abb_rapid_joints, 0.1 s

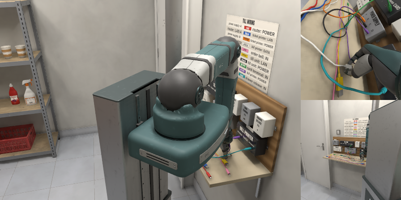R joints -91 78 100 -37 -18, 49 510 895, 18 7 -98, -25 97 2, 8, tips 14 30 124, 15 61 125, 7 43 68. Torso joints 936. Base. Camera 341 -522 1664, -53 74 -41, 82 57 -3
MoveAbsJ [-90.8,78.0,99.9,-37.3,-17.6], vmax, fine, tool0;
g_MoveTo 7.8;
Set_thumb [14.3,29.6,124.1];
Set_index [15.5,61.5,124.7];
Set_middle [6.8,43.4,68.3];
Set_torso [936.2];
Set_base [0.0,0.0,0.0];

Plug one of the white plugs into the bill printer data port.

MoveAbsJ [-89.9,77.8,99.7,-35.4,-9.8], vmax, fine, tool0;
g_MoveTo 4.4;
Set_thumb [15.3,32.1,123.6];
Set_index [15.6,59.0,124.1];
Set_middle [6.7,43.2,68.9];
